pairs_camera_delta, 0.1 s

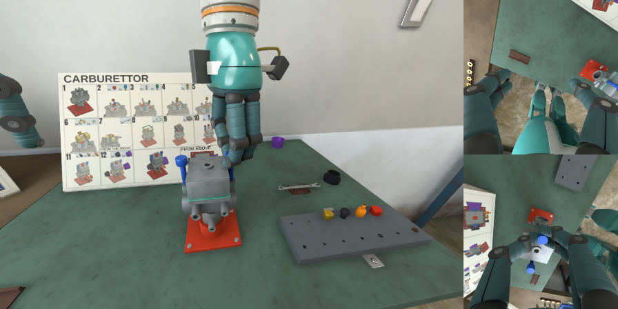R -1 -1 239, 0 87 49, 48 43 -77, 2, tips 0 -11 144, 12 5 145, -12 11 146. L -275 -8 146, 1 87 48, 87 -24 42, 95, tips 0 56 146, 12 -55 147, -12 -56 147. Base. Head -9 29. Camera 283, 0 -88 -48

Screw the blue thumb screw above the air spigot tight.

R: position x=-2 y=+0 z=-1 rotation rx=+0.0 ry=+24.8 rz=+14.1 grip=-2 thumb thumb_x=+0 thumb_y=+27 thumb_z=-17 index index_x=+0 index_y=-21 index_z=-12 middle middle_x=+0 middle_y=-24 middle_z=-12 | L: position x=-1 y=+0 z=+0 thumb thumb_x=+0 thumb_y=+0 thumb_z=+0 index index_x=+0 index_y=+0 index_z=+0 middle middle_x=+0 middle_y=+0 middle_z=+0 | base forward=+0 left=+0 turn_left=+0.0 | head pan=+0.1 tilt=-0.1
